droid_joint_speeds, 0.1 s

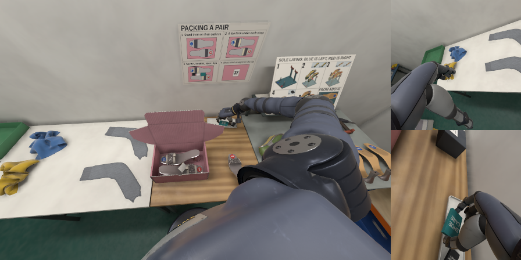R joints 38 71 -72 68 123 -29 -70, 480 -526 85, 2 -13 -99, 81 58 -6, 36, tips 16 11 124, 15 79 125, 7 45 63, -10 42 57, -22 42 51. L joints -10 75 45 122 80 -93 21, 404 439 482, 0 0 -100, -100 0 0, 96, tips 15 12 123, 21 -106 124, 4 -106 125, -13 -107 122, -28 -104 102. Torso joints 861. Base. Head -34 53. Camera 112 -42 764, 50 -34 -80, -56 -83 0

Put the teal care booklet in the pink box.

[0.23, 0.54, -0.38, 0.83, -0.85, 0.03, 1.62, 0.78, 0.000, 0.000, 0.000, 0.000, 0.000, 0.000, 0.000, 0.000, 0.000, 0.000, 0.000, 0.000, 0.000, 0.000, 0.000, 0.00, 0.00, 0.01, 0.01, 0.00, -0.01, 0.00, 0.00, 0.000, 0.000, 0.000, 0.000, 0.000, 0.000, 0.000, 0.000, 0.000, 0.000, 0.000, 0.000, 0.000, 0.000, 0.000, 0.000, 0.000, 0.000, 0.00, 0.00, 0.00]
